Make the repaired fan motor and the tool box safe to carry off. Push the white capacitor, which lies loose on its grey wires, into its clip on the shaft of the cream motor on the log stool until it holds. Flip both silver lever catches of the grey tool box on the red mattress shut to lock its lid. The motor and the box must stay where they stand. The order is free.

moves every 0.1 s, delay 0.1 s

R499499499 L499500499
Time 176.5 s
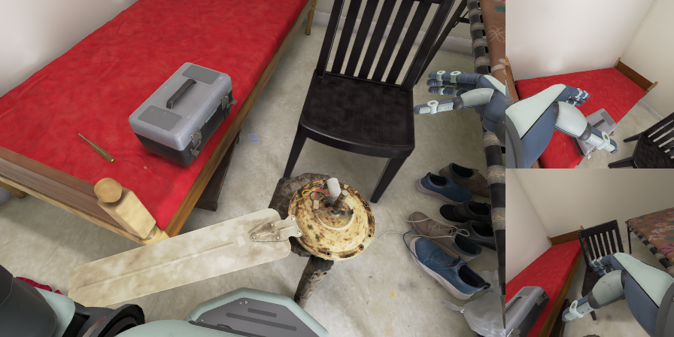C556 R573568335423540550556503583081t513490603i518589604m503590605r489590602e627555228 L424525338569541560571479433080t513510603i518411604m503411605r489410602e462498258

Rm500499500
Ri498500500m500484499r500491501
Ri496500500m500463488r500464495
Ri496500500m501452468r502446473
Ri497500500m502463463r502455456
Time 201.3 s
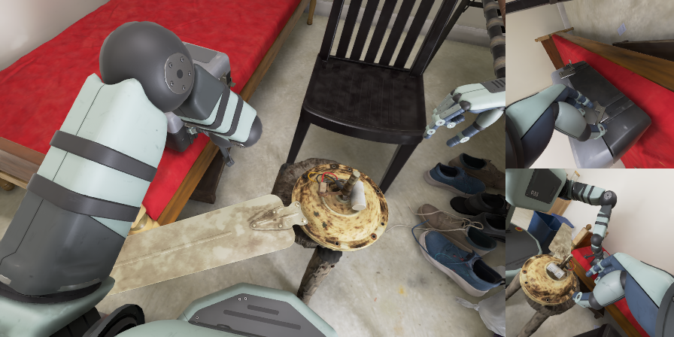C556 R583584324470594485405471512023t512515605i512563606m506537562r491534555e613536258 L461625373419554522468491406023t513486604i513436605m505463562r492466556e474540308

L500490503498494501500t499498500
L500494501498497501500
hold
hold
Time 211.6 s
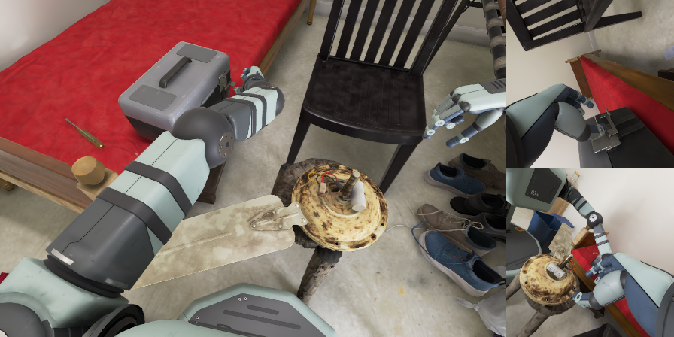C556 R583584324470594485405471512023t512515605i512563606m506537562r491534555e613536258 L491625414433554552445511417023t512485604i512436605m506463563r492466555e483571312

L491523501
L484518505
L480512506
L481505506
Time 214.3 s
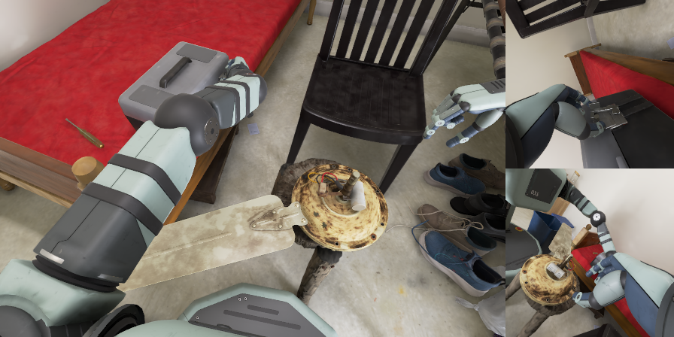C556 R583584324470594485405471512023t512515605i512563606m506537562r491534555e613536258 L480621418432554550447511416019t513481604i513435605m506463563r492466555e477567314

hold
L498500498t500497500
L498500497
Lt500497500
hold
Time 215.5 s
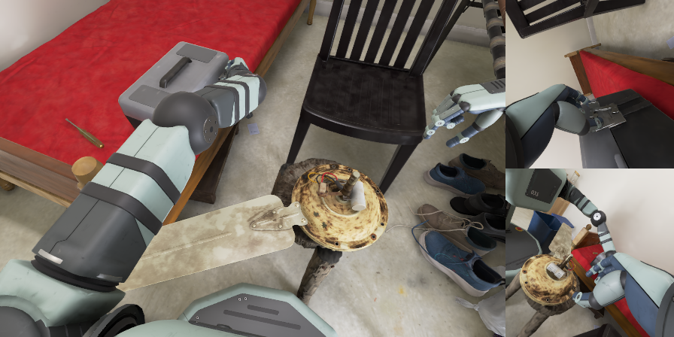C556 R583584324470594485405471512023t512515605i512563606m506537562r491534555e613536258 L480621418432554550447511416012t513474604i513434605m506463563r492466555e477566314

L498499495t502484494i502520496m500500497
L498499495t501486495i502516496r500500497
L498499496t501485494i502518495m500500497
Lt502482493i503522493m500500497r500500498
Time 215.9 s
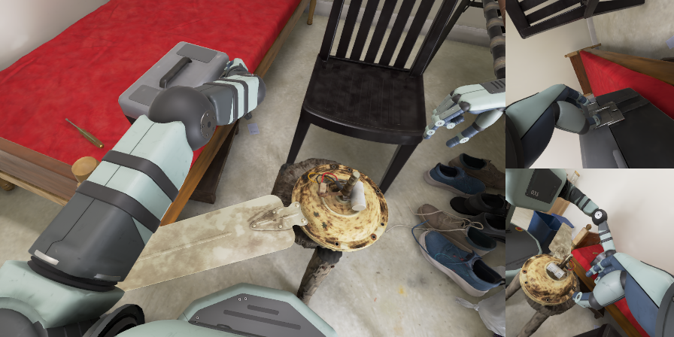C556 R583584324470594485405471512023t512515605i512563606m506537562r491534555e613536258 L479621416432554550447511416004t513468603i513440605m506463560r492466553e477564314

Lt502479490i503525491r500500498
Lt503476488i505529489m500500497r500500498
L499499498t503474485i505532486r500500498
Lt504471482i507534483m500500498r500500498
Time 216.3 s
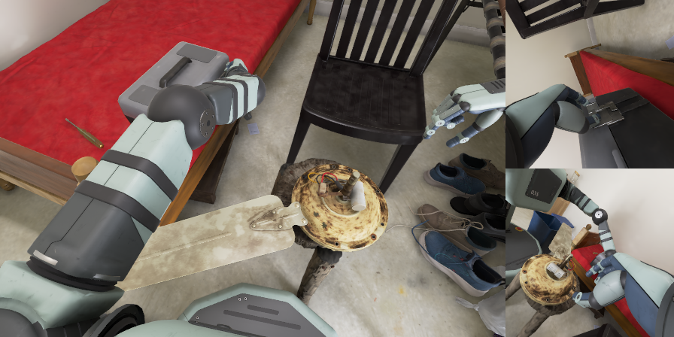C556 R583584324470594485405471512023t512515605i512563606m506537562r491534555e613536258 L479621416432554550447511416002t513467603i512442605m506463556r492466551e477563314

Li506533484m500500498r500500498
Lt503469482i506534483m500500498r500499498
Lm500500498
L499500498
L499500497
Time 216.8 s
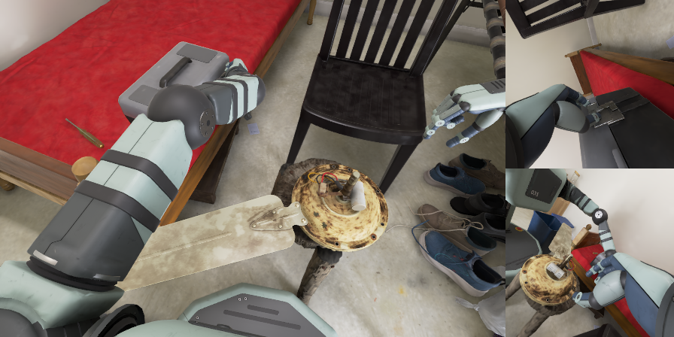C556 R583584324470594485405471512023t512515605i512563606m506537562r491534555e613536258 L479621416432554550447512416000t515466603i513443604m506463553r492465548e477563314

L499501497t502469481m500499499r500499499
L499501497
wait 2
Lt502477488i505528489
Lt500492497i501510498
L499501497t500501500i501500500
Li500499500
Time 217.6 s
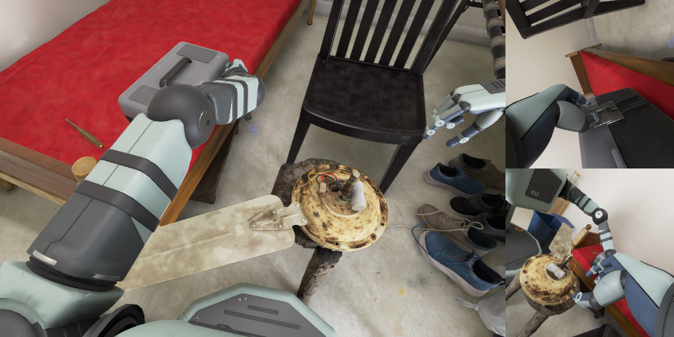C556 R583584324470594485405471512023t512515605i512563606m506537562r491534555e613536258 L479621416432553550447512416002t514466603i512441605m506462552r492464547e476563314

Lt500501500
Lt500501500i500501500
Lt500503500i500499500
Lt500510501i501495500m500501503r500501502
Lt499516501i501492500m500501505r500502505
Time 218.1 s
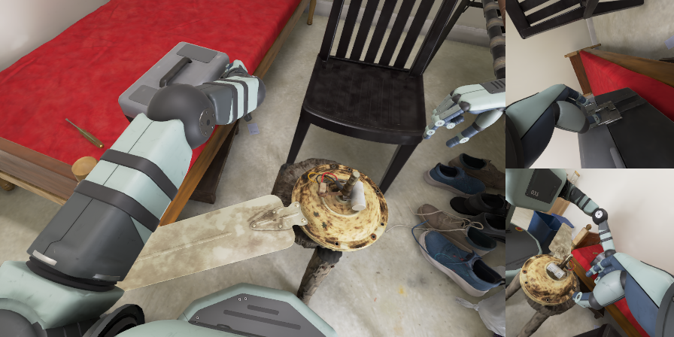C556 R583584324470594485405471512023t512515605i512563606m506537562r491534555e613536258 L479622415432554550447511416005t514467603i512438605m506462552r492464547e477563314

Lt499515501r500502506
Li500497500m500500505r500501505
Li500501500m500500505r500500504
Li500502500
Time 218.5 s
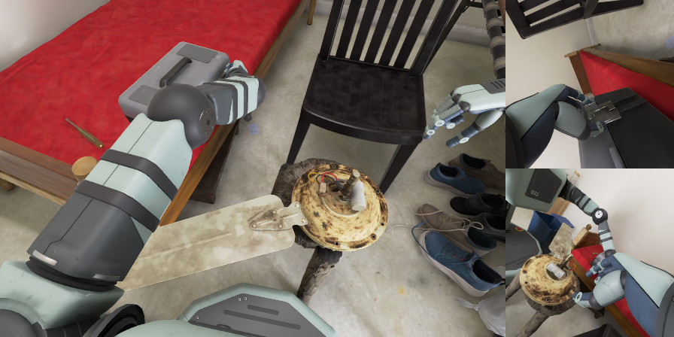C556 R583584324470594485405471512023t512515605i512563606m506537562r491534555e613536258 L479622415432554550447511416023t513483604i513431605m506463558r492466553e477563314

L501499499i500503500m499500503
L503499498i500503500r500500501
L508498495i500503500
L513497492i500503500
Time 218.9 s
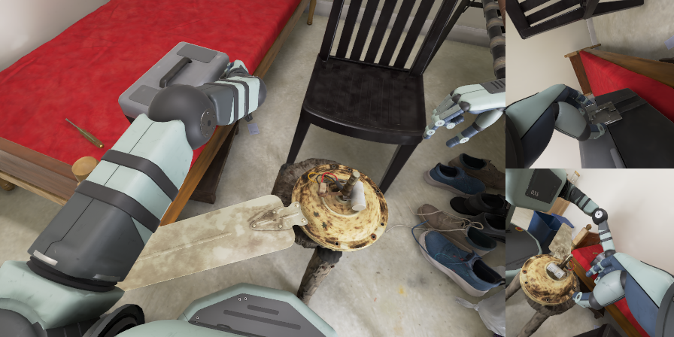C556 R583584324470594485405471512023t512515605i512563606m506537562r491534555e613536258 L480622415432554550447511416023t513484604i513434605m505463562r492466555e477563314

L517494488500500499500
L517489485499500498500
L517481479498500496500
L516475474498500494500e499465492
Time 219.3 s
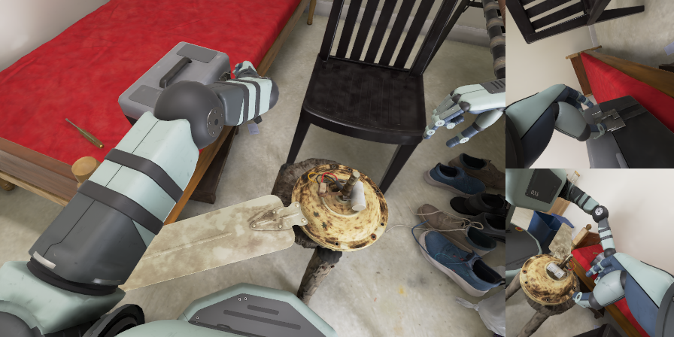C556 R583584324470594485405471512023t512515605i512563606m506537562r491534555e613536258 L487619411433555550447511416022t513484604i513436605m505463562r492466555e480559312

L515473473498500494500e496465491
L514475475497500494500
L511480480498500496500
L507486486499499497500
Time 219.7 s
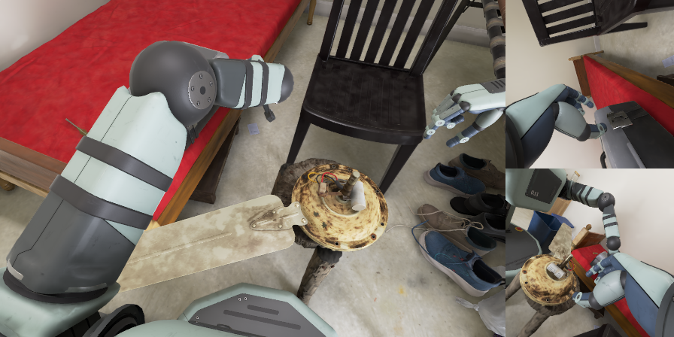C556 R583584324470594485405471512023t512515605i512563606m506537562r491534555e613536258 L494609400438562548448513415022t513484604i513436605m505463562r492466555e479543308

L504493492
L501497497499500499500
hold
hold
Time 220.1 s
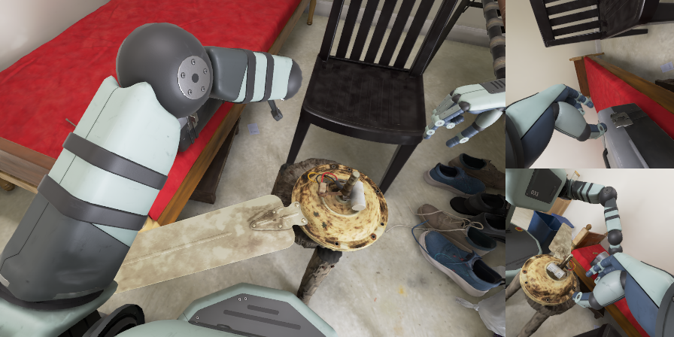C556 R583584324470594485405471512023t512515605i512563606m506537562r491534555e613536258 L497605396439565547449514415022t513484604i513436605m505463562r492466555e479539306

hold
hold
L499500500
hold
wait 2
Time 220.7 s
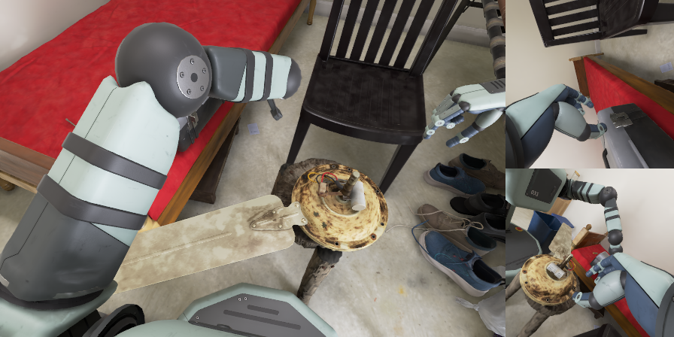C556 R583584324470594485405471512023t512515605i512563606m506537562r491534555e613536258 L496605396440565546449513415022t513484604i513436605m505463562r492466555e479539306

hold
hold
hold
hold
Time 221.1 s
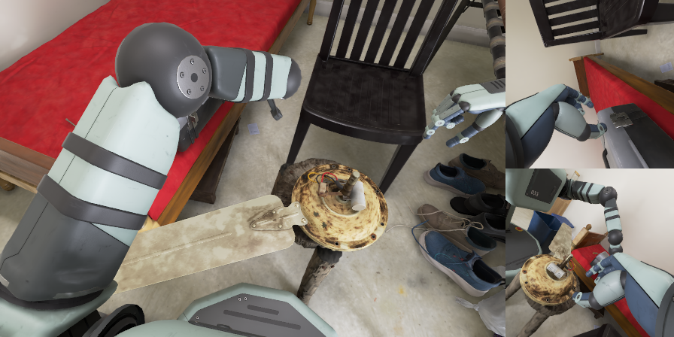C556 R583584324470594485405471512023t512515605i512563606m506537562r491534555e613536258 L496605396440565546449513415022t513484604i513436605m505463562r492466555e479539306

hold
hold
hold
hold
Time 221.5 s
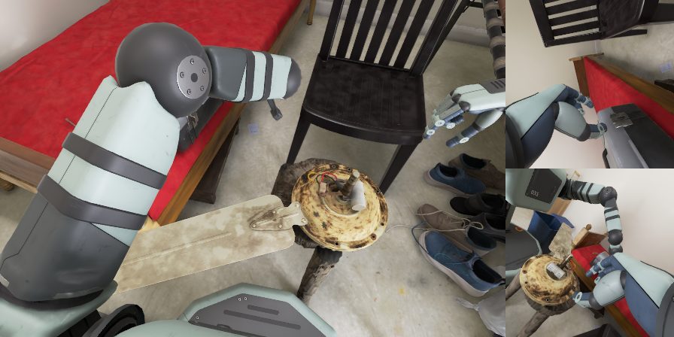C556 R583584324470594485405471512023t512515605i512563606m506537562r491534555e613536258 L496605396440565546449513415022t513484604i513436605m505463562r492466555e479539306

done
